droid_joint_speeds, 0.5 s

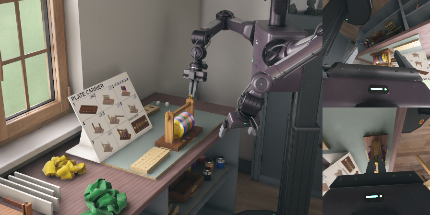R joints 100 64 -106 127 -66 -1 92, 402 -174 204, 13 24 -96, -88 48 0, 9. L joints 38 131 -68 131 -34 40 34, 258 366 239, 15 -55 -82, 96 27 0, 110. Torso joints 777. Base. Camera 522 1985 973, 2 -93 -36, -100 -2 0

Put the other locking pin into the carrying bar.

[0.03, -0.02, -0.10, -0.02, 0.07, -0.03, -0.02, 1.00, 0.00, 0.01, 0.01, 0.00, -0.01, 0.01, 0.01, 0.00, -0.003, 0.000, 0.000, 0.000]
